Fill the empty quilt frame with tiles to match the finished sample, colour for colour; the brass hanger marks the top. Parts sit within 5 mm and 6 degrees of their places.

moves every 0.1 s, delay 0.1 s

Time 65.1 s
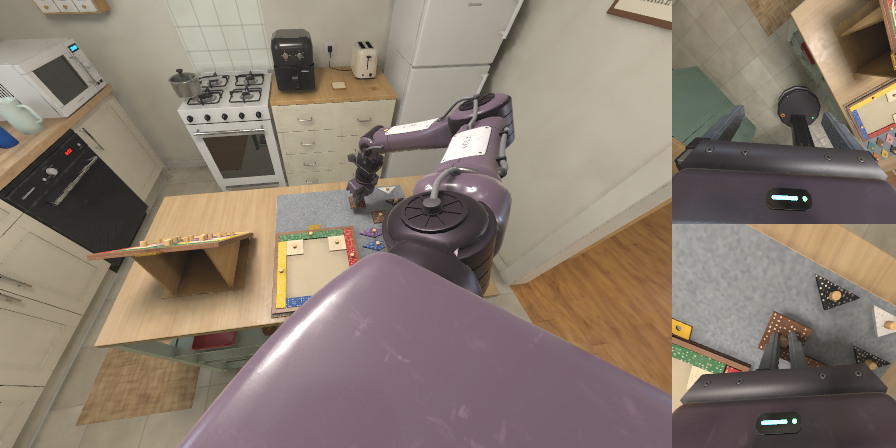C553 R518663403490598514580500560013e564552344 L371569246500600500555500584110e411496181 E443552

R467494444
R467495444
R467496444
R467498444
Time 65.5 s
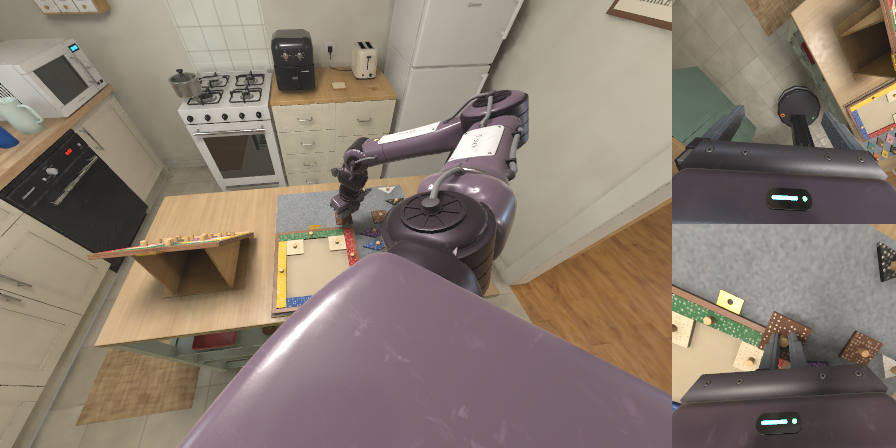C553 R503661380490598515580499559013e567551342 L371569247500600500555500584110e412496182 E443552

R467499445
R467500444
R466501444
R466502445e461515517
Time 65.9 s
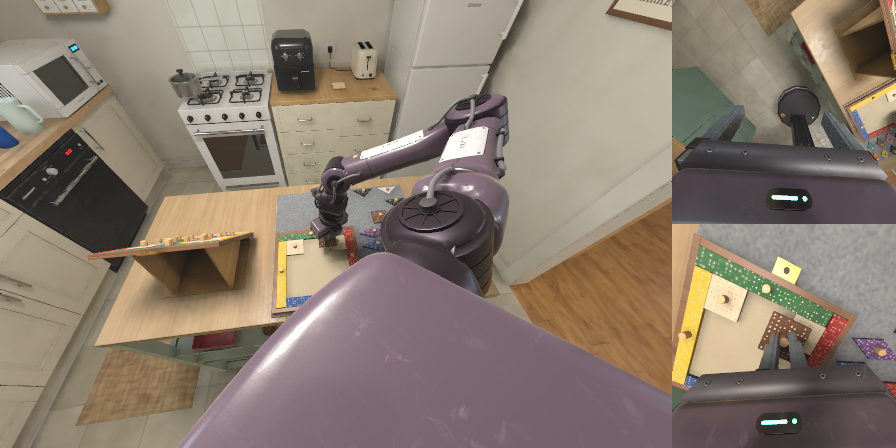C553 R488660356490598514580500560013e560554346 L371569247500600500555500584110e412495182 E443552

R467504444
R468504446
R473505451
R477505460
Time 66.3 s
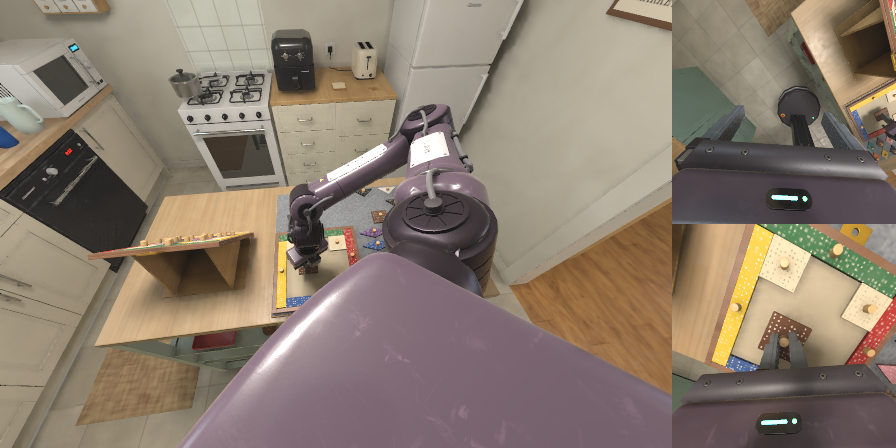C553 R474662332490598514580500560013e541562352 L371569247500600500555500584110e412495182 E443552

R485511475
R494516488
R500511496
R501503499
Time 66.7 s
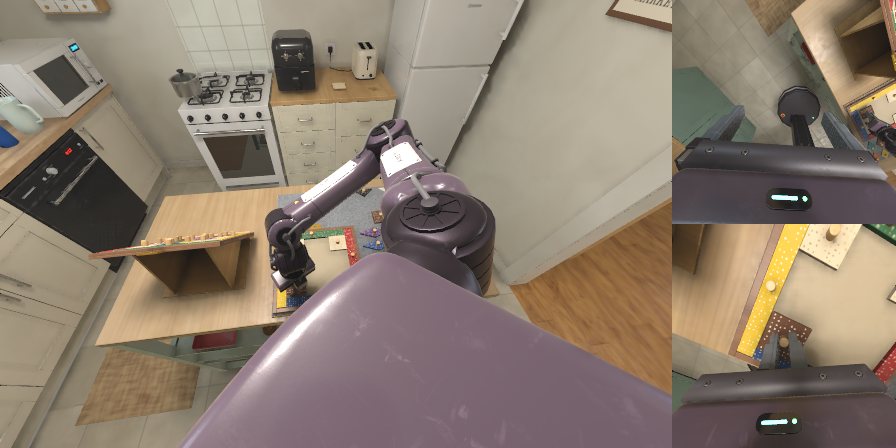C553 R467667320490598515580499560013e528569353 L372570247500600500555500584110e413495182 E443552

hold
hold
hold
hold
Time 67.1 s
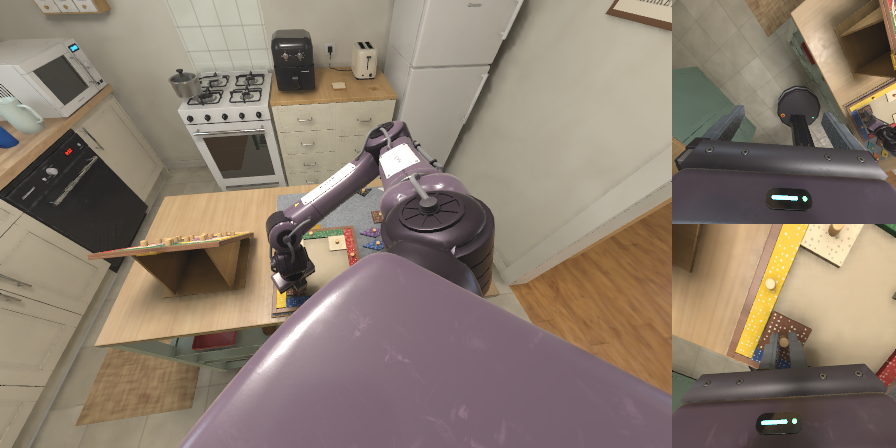C553 R466668320490598514580500560013e528569353 L371569247500600500555500584110e412495182 E443552

hold
R501500500
hold
hold
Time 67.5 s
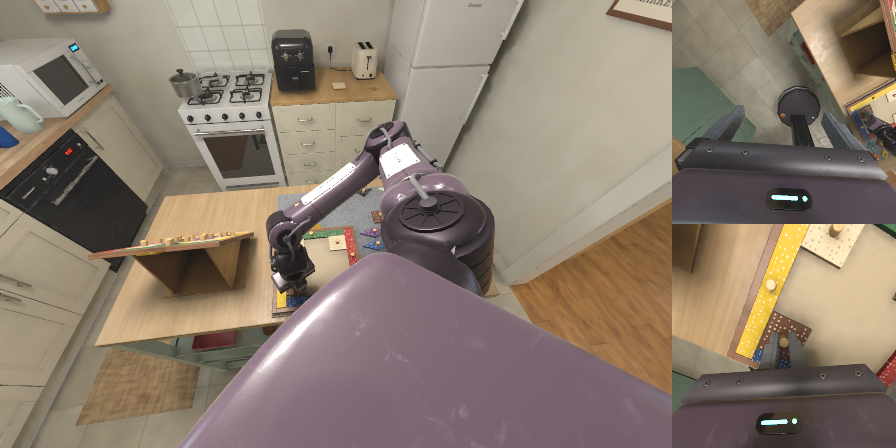C553 R466668320490598514580500560013e528569353 L371569247500600500555500584110e412495182 E443552

hold
R501501499
R501503499
R501505499
R500505499e495500500
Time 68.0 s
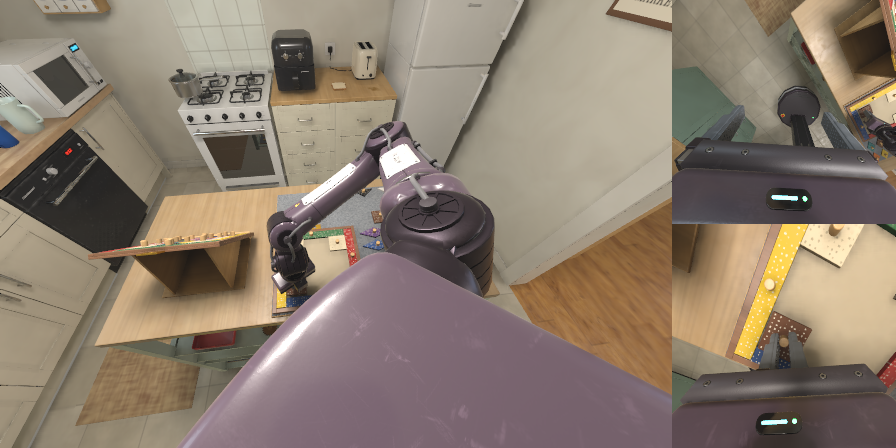C553 R466669320490598514580500560013e528570353 L371569247500600500555500584110e412495182 E443552

R499504497
R497503496
R499502496
R500501498500500500519
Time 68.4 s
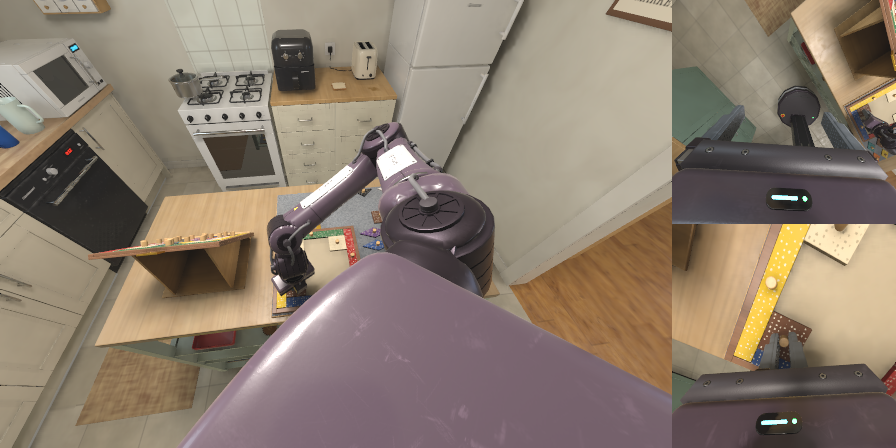C553 R466672320490598514580500560013e526570352 L371570247500600500555500584110e412495182 E443552

hold
hold
hold
hold
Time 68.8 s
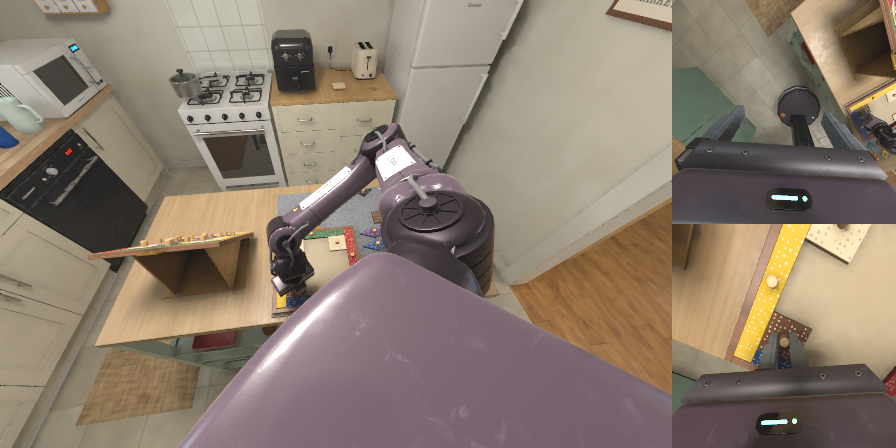C553 R465672319490598514580500560022e526571352 L371569247500600500555500584110e412495182 E443552

hold
hold
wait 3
R502499499
hold
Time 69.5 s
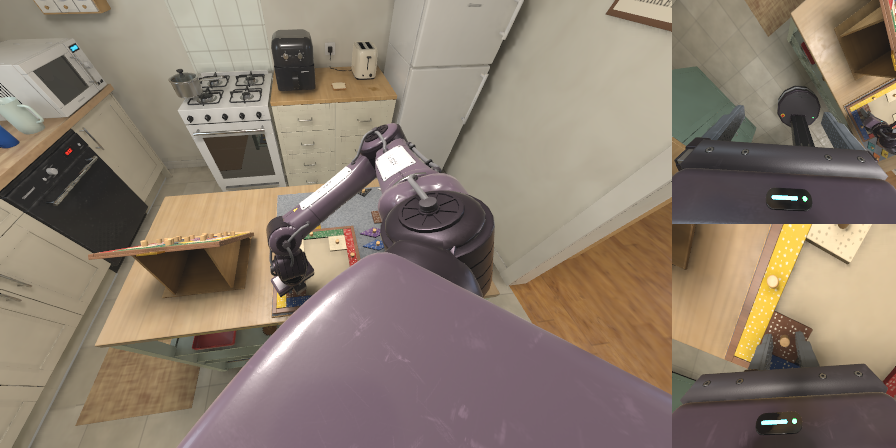C553 R466672319490598514580500560032e526571352 L371570247500600500555500584110e412495182 E443552

hold
hold
R501489500499502500500
R503480502499503499500
R514482512499505499500
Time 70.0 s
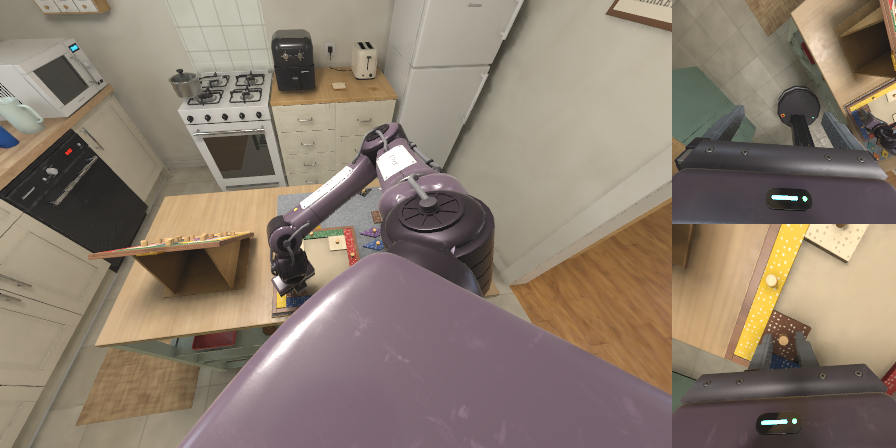C553 R466670319490599514581500559032e527570353 L371570247500600500555500584110e412496182 E443552

R527489524498507499500
R538493535498507499500
R545495542498507499500
R546495543498508499500
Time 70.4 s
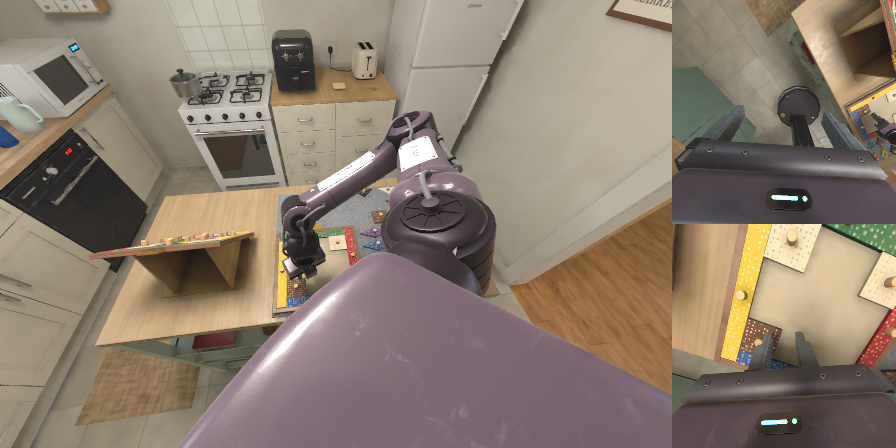C553 R477665330493599512586500551032e542563352 L372570247500600500555500584110e412495182 E443552

R545496543498508498500
R545497543498508498500
R544498543498508499500
R544499542498508499500
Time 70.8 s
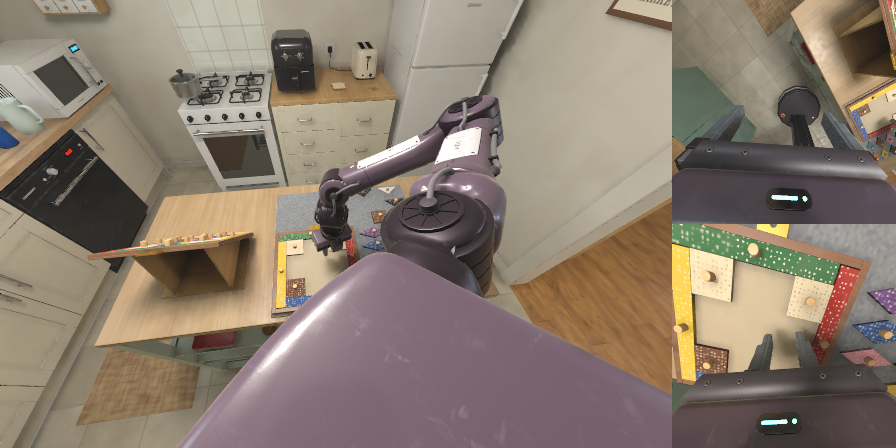C553 R496663349496600509592500540032e562553345 L371569247500600500555500584110e412496182 E443552

R546501543498508499500
R546502543497508499500e514496491
R545503542497508499500
R544504542498508499500
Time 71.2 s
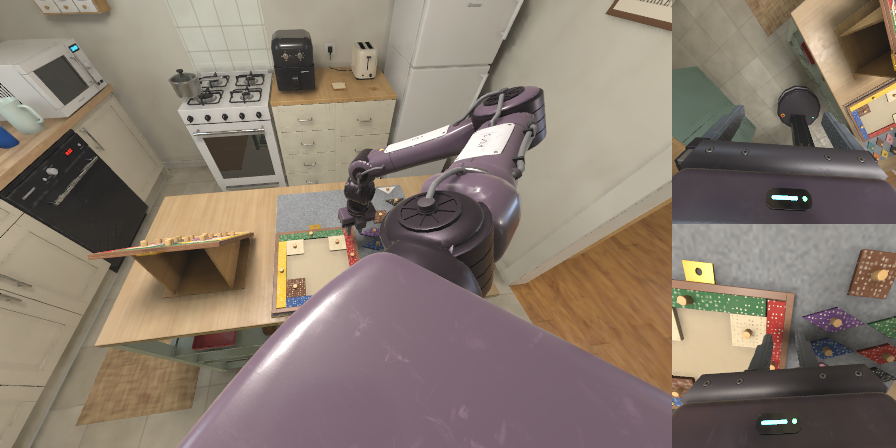C553 R517663369499600505596500529032e571548339 L371569247500600500555500584110e412495182 E443552

R544505541498508499500
R539505537498508500500
R533505530499507500500
R524505521499505499500
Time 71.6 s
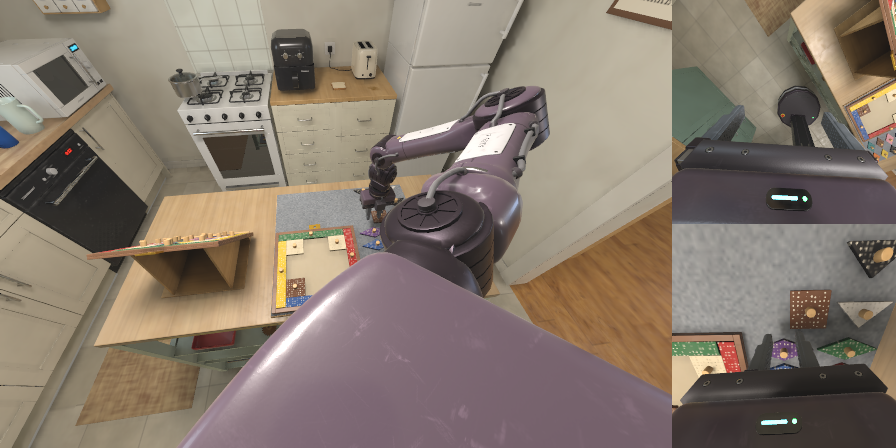C553 R535666387500600501599500516032e570548339 L371569247500600500555500584110e412495182 E443552

R516504513499503499500
R508502506
R502500501501501500500
hold
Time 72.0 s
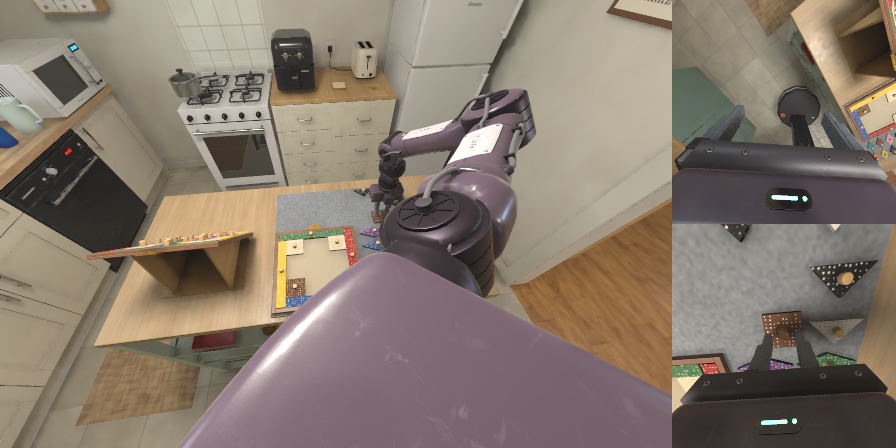C553 R543668394500600499599500511032e568550341 L371569247500600500555500584110e412495182 E443552

hold
hold
hold
hold
R499499498
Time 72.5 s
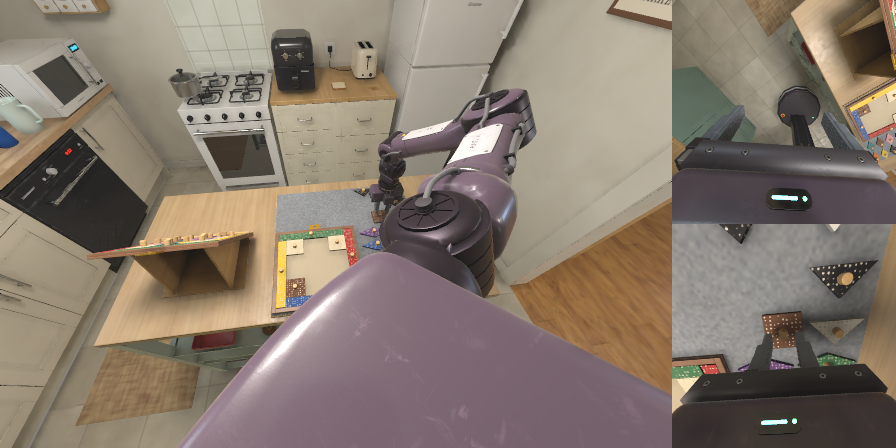C553 R543668394500600500599500511032e568550341 L371569247500600500555500584110e412495182 E443552

hold
hold
hold
R501507498
R501515498500500500476
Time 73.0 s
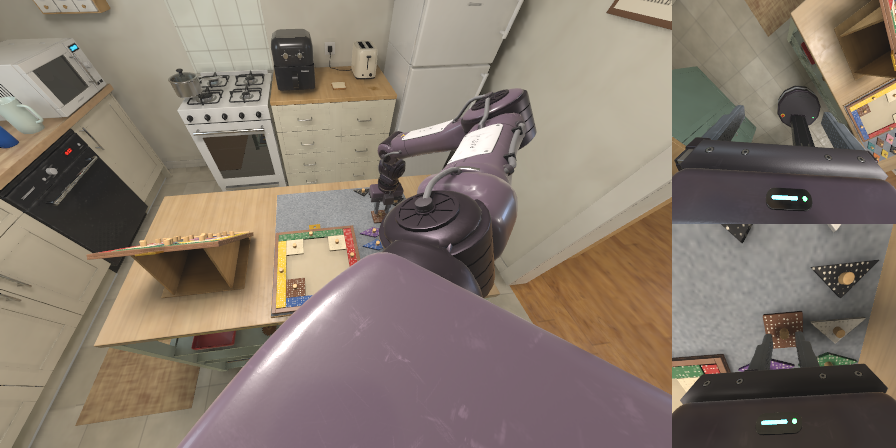C553 R543668394500600500599500511032e568550341 L371569247500600500555500584110e412495182 E443552

R500513499
R501506499
hold
R501499498
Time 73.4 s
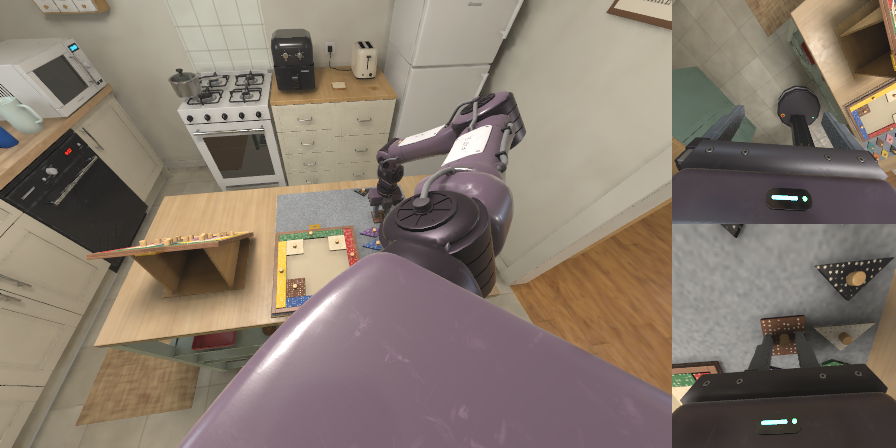C553 R543673394500600500599500511027e565552343 L371569247500600500555500584110e412495182 E443552

hold
hold
R500499499
hold
